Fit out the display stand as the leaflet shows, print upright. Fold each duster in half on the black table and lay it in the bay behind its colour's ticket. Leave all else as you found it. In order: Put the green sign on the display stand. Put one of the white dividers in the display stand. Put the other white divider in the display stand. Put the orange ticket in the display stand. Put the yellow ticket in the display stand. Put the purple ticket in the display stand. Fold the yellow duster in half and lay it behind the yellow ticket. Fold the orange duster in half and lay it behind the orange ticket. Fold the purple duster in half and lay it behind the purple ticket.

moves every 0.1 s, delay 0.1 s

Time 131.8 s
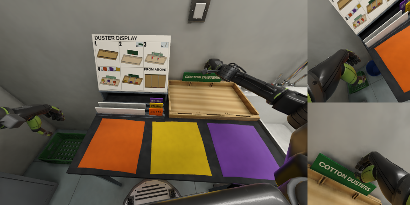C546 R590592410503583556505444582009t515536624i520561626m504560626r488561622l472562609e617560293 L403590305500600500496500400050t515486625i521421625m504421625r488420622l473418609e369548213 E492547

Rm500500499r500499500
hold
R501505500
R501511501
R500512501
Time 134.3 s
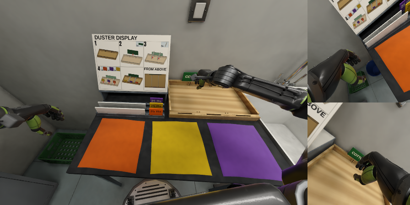C546 R563593371502596528505472596019t515529624i521564626m504564626r488564622l472566609e622554286 L403590305500600500496500400050t515486625i521421625m504421625r488420622l473418609e369548213 E492547

R459500473494500501500
R457500478494500501500
R453501483495500500500e471498533
R451501487496500500500e466497535
R448501492497500500500
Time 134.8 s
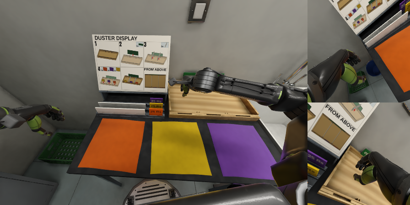C546 R539594358501598519505481598019t515529624i521564626m504564626r488564622l472566609e613555299 L403591305500600500496500400050t515486625i521421625m504421625r488420622l473418609e369548213 E492547

R446502496497500500500
R446501497498500501500
R446502497498500501500e451501526
R446501497498500500500e447498523
R447501498498500500500e448500518
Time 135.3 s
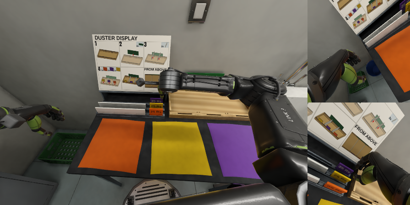C546 R510596356501599514505486599019t515529624i521564626m504564626r488564622l472566609e588556316 L404591305500600500496500400050t515486625i521421625m504421625r488420622l473418609e369548213 E492547

R447502497497500500500e446500514
R446501497497500501500
R446502497
R447500497499500501500
R447502497498500501500e446498497
